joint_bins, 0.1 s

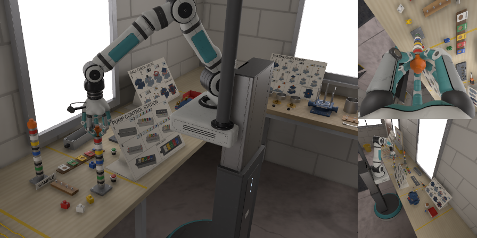R joints -51 25 104 0 51 131, 386 410 1074, 0 0 -100, 18 -98 0, 28, tips 0 -21 146, 21 -7 146, 13 18 146, -13 18 146, -19 -6 146. Torso joints 778. Base. Camera -506 1332 1744, 44 -79 -43, -86 -51 4

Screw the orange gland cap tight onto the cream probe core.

128 128 128 127 128 167 22 128 123 131 135 124 133 134 134 134 123 134 133 119 126 133 128 128 128 128
